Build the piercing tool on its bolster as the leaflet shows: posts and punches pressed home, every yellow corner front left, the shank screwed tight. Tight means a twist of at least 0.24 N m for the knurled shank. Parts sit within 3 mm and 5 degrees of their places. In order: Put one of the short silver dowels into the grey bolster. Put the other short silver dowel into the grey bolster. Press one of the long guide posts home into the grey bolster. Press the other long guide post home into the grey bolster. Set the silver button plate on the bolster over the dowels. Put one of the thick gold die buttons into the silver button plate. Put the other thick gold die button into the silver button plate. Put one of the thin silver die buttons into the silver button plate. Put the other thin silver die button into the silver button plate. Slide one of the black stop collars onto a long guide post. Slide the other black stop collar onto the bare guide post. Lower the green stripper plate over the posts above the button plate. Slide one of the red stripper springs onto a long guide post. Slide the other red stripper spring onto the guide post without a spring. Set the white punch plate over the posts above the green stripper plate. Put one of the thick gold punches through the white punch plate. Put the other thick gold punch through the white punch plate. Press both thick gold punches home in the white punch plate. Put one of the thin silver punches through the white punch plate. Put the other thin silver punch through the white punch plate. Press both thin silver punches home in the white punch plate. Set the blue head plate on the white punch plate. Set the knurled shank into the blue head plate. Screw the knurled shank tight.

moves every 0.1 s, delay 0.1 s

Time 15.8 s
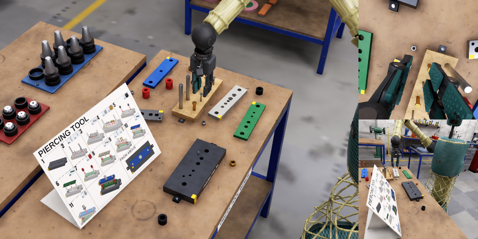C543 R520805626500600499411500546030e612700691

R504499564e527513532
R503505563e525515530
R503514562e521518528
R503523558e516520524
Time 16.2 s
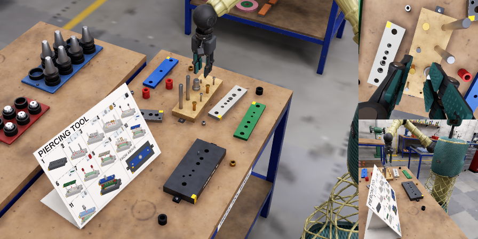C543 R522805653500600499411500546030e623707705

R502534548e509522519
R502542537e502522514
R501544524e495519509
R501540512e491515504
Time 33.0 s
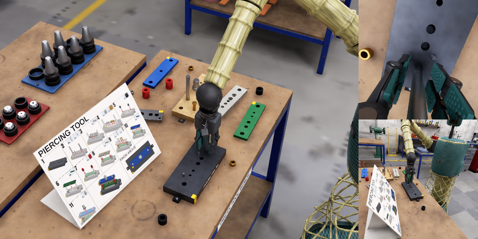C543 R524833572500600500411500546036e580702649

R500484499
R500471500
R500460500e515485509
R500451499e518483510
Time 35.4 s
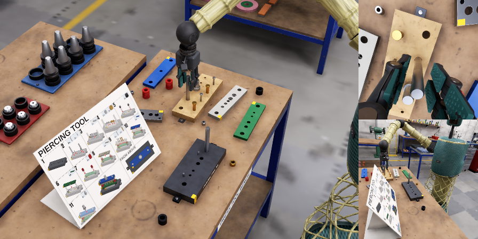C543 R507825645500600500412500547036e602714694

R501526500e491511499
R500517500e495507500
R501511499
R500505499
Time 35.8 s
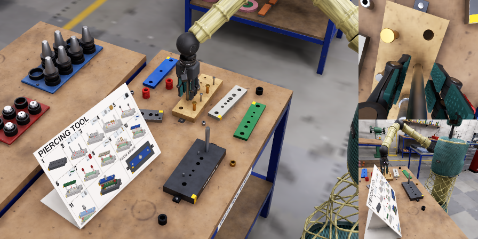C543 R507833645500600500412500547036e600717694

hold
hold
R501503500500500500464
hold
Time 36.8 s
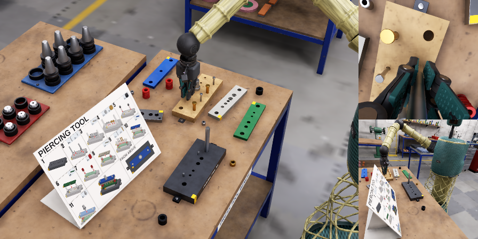C543 R507833645500600500412500547012e600717694

R500489500
R500475499
R500466495e508487499
R499465483e503485493
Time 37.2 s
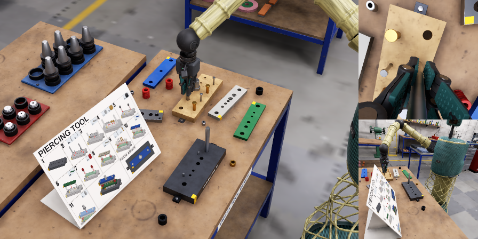C543 R507826645500600499412500547012e601715694

R499469468e496484484
R498474452e489483475
R498479442e483485469
R497485438e480487465
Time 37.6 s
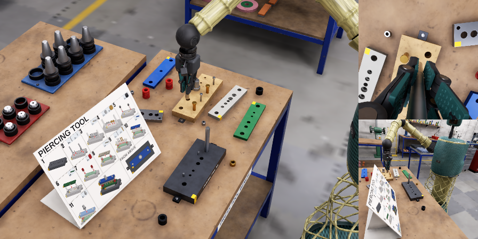C543 R506813626500600500412500547012e598707684

R497489437e479489464
R497493437e478492462
R498495436e478494460
R498498436e478496459
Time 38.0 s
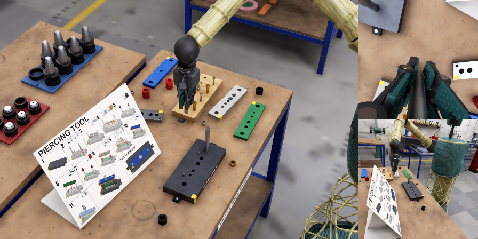C543 R505810602500600500412500547012e592703672

R498499436e478497457
R498502437e479500456
R498504437e480502455
R498505437e480505455
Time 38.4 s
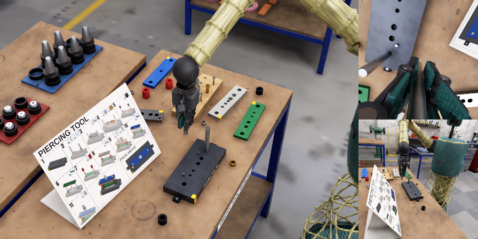C543 R504811574500600500412500547012e582702653

R498507438e481507454
R498510441e483509455
R498512446e484511457
R498514454
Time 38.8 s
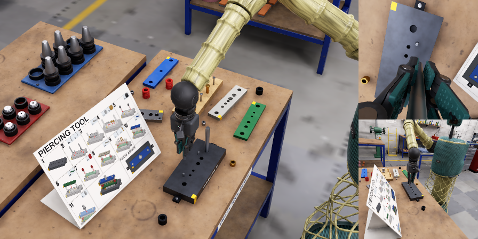C543 R503815548500600500412500547012e574705632

R499517464
R499518476
R499517487
R499513495
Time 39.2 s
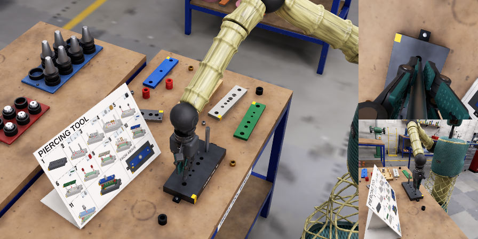C543 R503823533500600500412500547012e568711617

R500508499
hold
hold
R500499500
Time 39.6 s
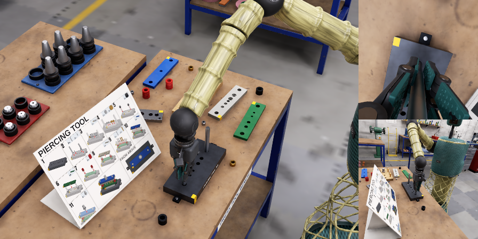C543 R503826533500600500412500547012e568712616

hold
R500500500
R500500501
R500501501
R501502501
R501503500
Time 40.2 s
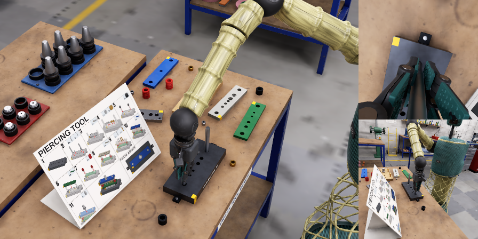C543 R503826533500600500412500547012e568712616

R500503500
R500504500
R500505500e497505501
R500505500
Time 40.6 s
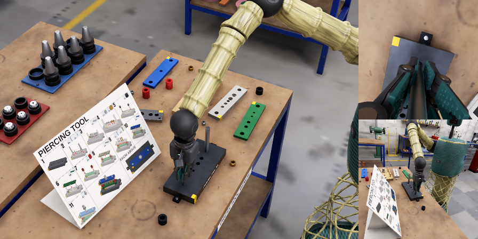C543 R503828533500600500412500547012e567713616

R500505500
R500505500
R500505500
R500505500
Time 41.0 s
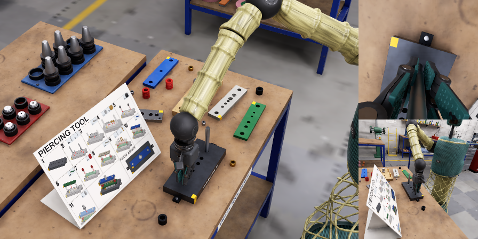C543 R503831533500600500412500547012e566715616

R500505500
R500505500
R500505500
R500508500
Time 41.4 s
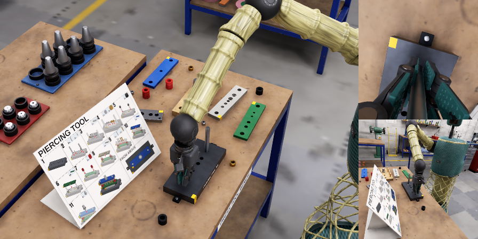C543 R503832533500600500412500547012e566715616

R500510500
R500512500
R500514500
R499500500
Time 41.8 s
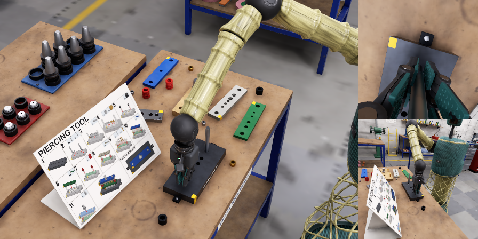C543 R503833533500600500412500547012e566715616

hold
hold
hold
hold
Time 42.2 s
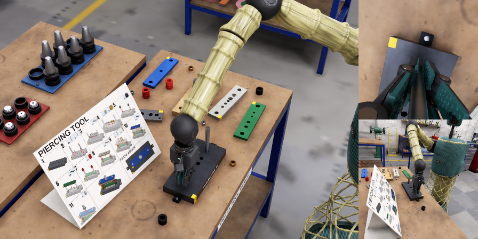C543 R503833533500600500412500547012e566715616

hold
R500499500
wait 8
R500500500500500500540
R500500500500500500540
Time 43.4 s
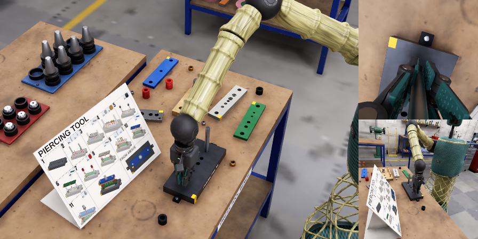C543 R503833533500600500412500547012e566715616

R500500500500500500540
R501500500500500500540
R501500500500500500532
hold
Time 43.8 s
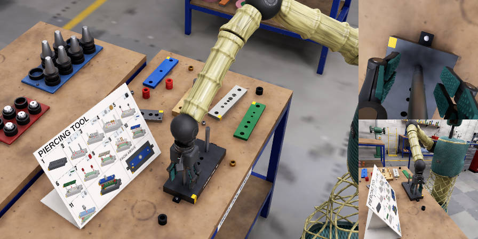C543 R503833533500600499412500547084e566715616

hold
hold
R500498499
R500493499
R500485500
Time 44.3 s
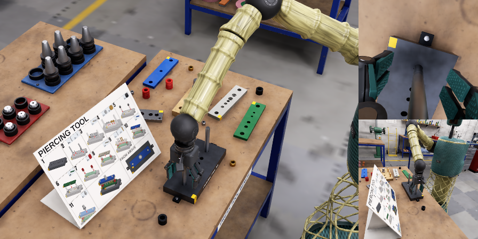C543 R503831533500600499412500547084e566714616

R500472500
R500459500e510482505
R500447500e512479507
R499442501500499499500e514478508
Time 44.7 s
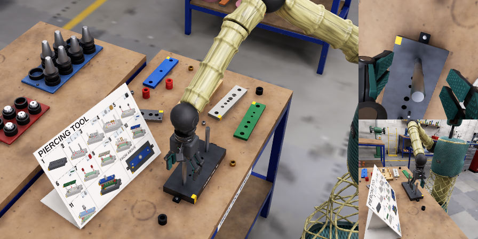C543 R503815533499600499412500547084e571706618

R498442505501496499500e514479509
R496446510501493500500e513483514
R492450522500486500500
R488454533500479499500
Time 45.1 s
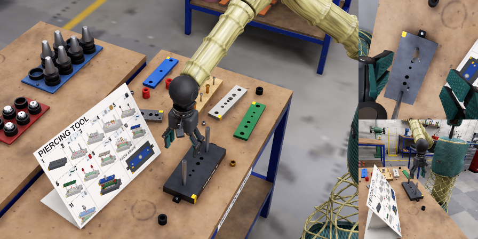C543 R502794536499600500408499539084e575700622

R484460544500473499500
R482467549500469500500e504507539
R480474553500466500500e502512541
R480481556500465499500e501515538
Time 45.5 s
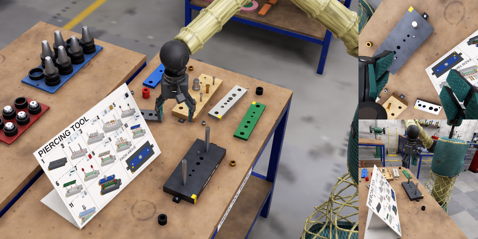C543 R495777556500600500400500498084e579699637

R479487557500465499500e501517536
R480493556500465500500e500519533
R480498556500464500500e501519531
R480504556500464500500e500521529
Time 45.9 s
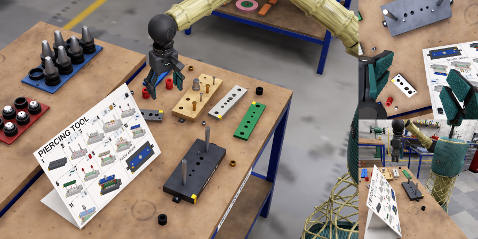C543 R486771580500600499415500447084e579706653

R479510556500464501500e500523528
R480517556501465501500e499525527
R481525553501466500500e498527524
R482533548500469500500e498528521
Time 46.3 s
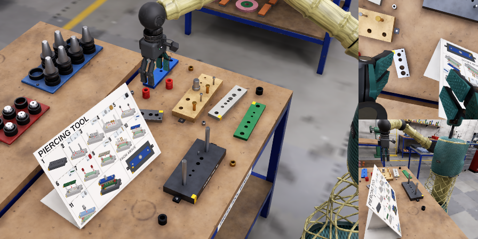C543 R477777605500600500454500411084e579717666

R485543540500474500500e498529519
R489550532500479501500e497529517
R493555521500486501500e496528513
R496558512501492500500e495528508
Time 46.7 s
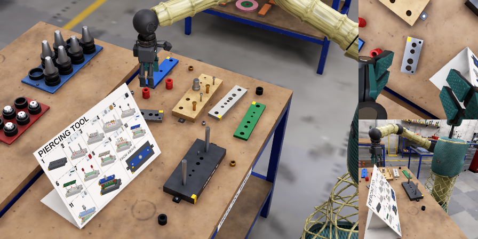C543 R470799622500600499491499400084e577732676

R499554504501496500500e495524505
R500548500e497520504
R501538499500500501500e497516503
R501529499e497514502
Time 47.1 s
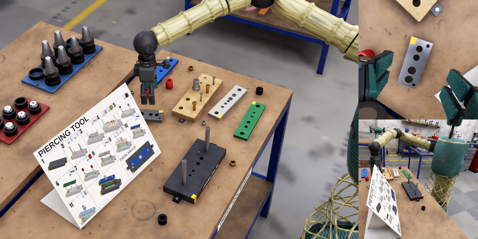C543 R470820624500600500495500400084e575742677

R500519499e499508501
R500511500
hold
hold
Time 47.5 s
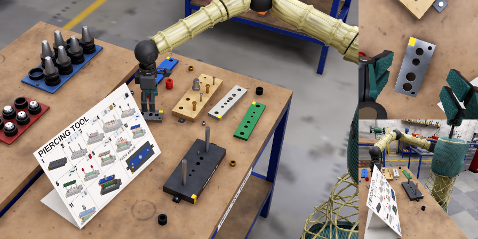C543 R470826624500600500494500400084e574744677

R500499499
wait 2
R499506500500501500500
R498514501500502500500
R497525503500502500500
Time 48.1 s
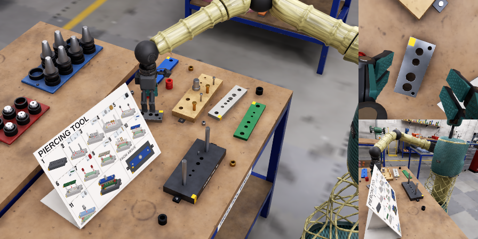C543 R470827624500600500494500400084e574745677

R496530503500502500500e495516498
R498530502e496517499
R500525500e497514500
R500516500
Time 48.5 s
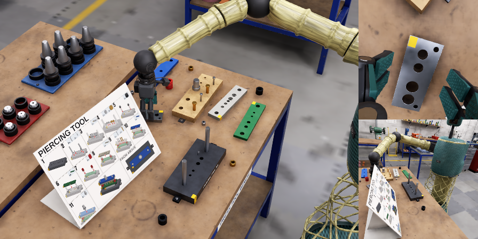C543 R468839625501600500491500400084e572751676

R500510500
hold
hold
hold
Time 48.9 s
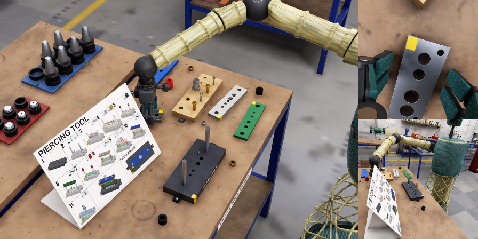C543 R468844625500600500491500400084e571753676

hold
R500500500500501501460
R500500500500501500460
R501499499500500500460
R500500499500499500460
